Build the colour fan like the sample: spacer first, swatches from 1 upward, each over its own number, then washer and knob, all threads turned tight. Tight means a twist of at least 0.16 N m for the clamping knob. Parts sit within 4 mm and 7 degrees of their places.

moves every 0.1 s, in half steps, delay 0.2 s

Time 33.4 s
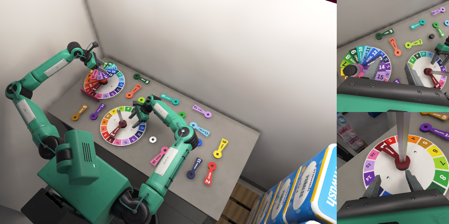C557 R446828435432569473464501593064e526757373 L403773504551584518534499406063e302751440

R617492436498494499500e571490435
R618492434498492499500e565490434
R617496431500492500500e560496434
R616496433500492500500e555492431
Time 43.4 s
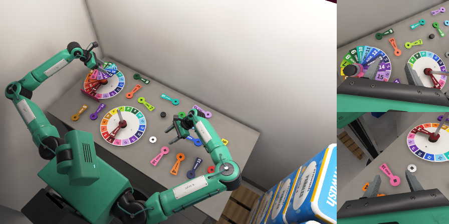C557 R504807397432569475466500594064e562741321 L403772504551584518534499406063e302751440

R614542434498480499500e513524466
R614544434500480500500e511524470
R615546435501480498500e509524473
R614546434499482497500e507524477
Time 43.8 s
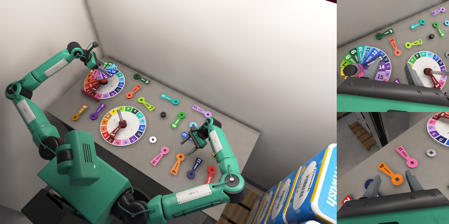C557 R528815383436569466454500589064e565746312 L403772504551584518534499406063e302751440

R605544438498488499500e505522485
R595544445500492500500e504524487
R576542455501494498500e503520495
R557536466e502518501
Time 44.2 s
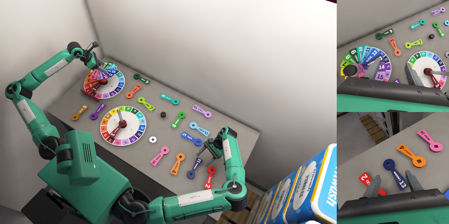C557 R548824372439569460445500584064e567750308 L403772504551584518534499406063e302751440

R536526478e501514507
R521518488e500514509
R510508494
R502502496
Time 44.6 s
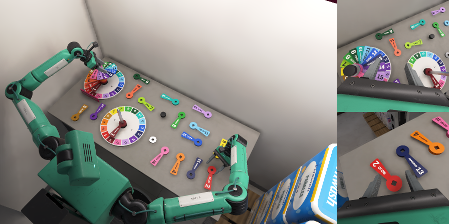C557 R561831364441569459443500582064e567753306 L403772504551584518534500406063e302751440

hold
R498498499
hold
hold
R498498499
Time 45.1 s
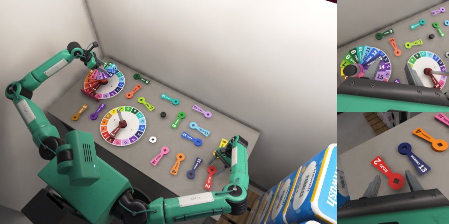C557 R562833364441570459443500582064e567754306 L403772504551584518534500406063e302751440

R497498501
hold
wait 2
R496512498
R495526502
